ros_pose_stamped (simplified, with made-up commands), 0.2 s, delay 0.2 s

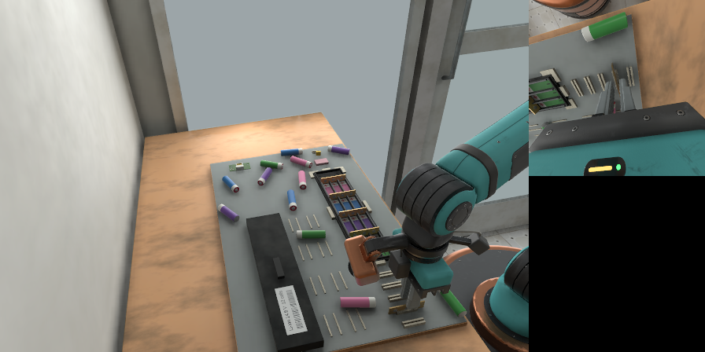R 574 -28 52, 0 0 -100, 35 94 0, 12. Camera 993 234 648, -39 -71 -58, -86 51 -6
pose: {position: {x: 0.5735, y: -0.0283, z: 0.0525}, orientation: {x: -0.175, y: -0.984, z: -0.001, w: 0.002}}
gripper: {position: 0.0116}

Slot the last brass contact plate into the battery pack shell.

pose: {position: {x: 0.5740, y: -0.0290, z: 0.0368}, orientation: {x: -0.175, y: -0.984, z: -0.002, w: 0.002}}
